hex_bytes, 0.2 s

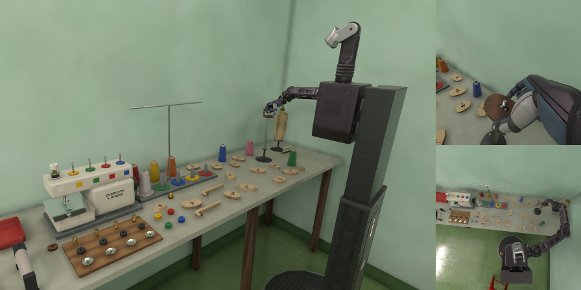R 334 325 1696, -31 87 -39, -80 -2 59, 34, tips 14 5 105, 13 66 105, 5 38 54, -8 36 48, -18 35 43. Base. Camera 625, 1 30 95, 100 -5 0

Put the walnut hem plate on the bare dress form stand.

7487F694A800800800C41800800800800800800800800800800800800800800800800800800
